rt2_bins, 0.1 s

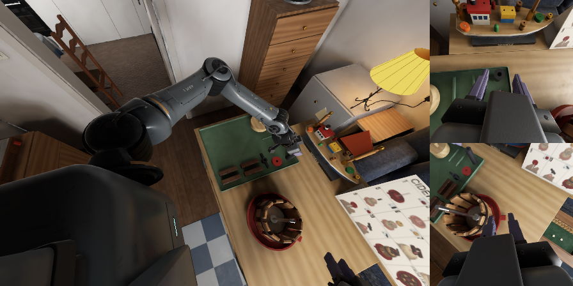R 500 -195 247, 42 44 -79, 72 -69 0, 30. L 672 210 156, 65 -16 -74, -24 -97 0, 54. Base. Camera 180 59 824, 14 42 -90, 95 -32 0

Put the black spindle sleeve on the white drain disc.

0 128 128 128 128 128 128 174 131 127 119 128 128 128 108 128 128 128
